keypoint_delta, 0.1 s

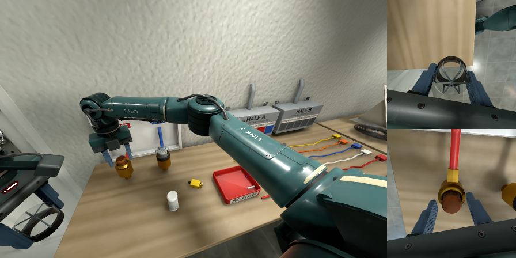R -266 345 342, 1 100 0, 83 -1 55, 52. L -292 279 115, 1 100 0, 0 0 -100, 53. Base. Head -27 32. Camera 458, 0 53 85, 100 0 0

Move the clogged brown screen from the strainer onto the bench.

R500499500520500513480500487 L500500500500500506500500494 B500500500 E500500
